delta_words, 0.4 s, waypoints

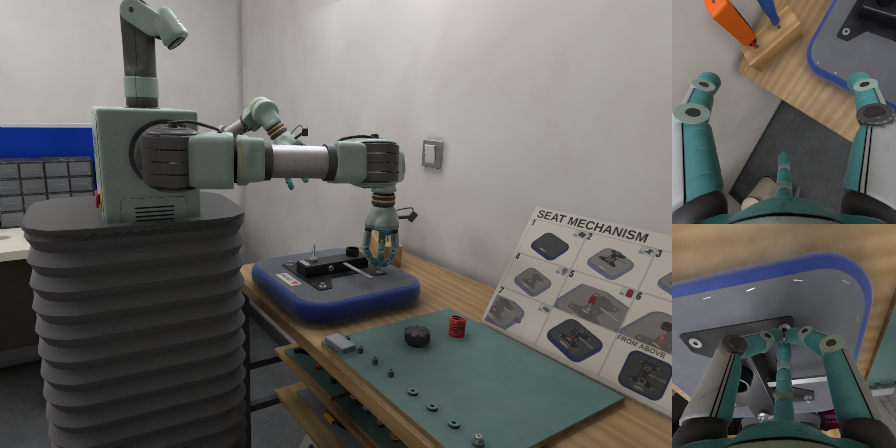R 127 390 1195, 0 100 0, -15 0 -99, 6, tips 0 -11 146, 9 5 145, -10 6 145. L -84 213 1503, 59 81 -4, -4 -1 -100, 142, tips 0 82 147, 71 -41 147, -71 -41 147. Base. Camera 479, 1 24 97, 100 -3 0

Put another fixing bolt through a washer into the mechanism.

R right 1 down 12 near 1 close 6t500506497i492497496m508496496 L right 0 B500500500
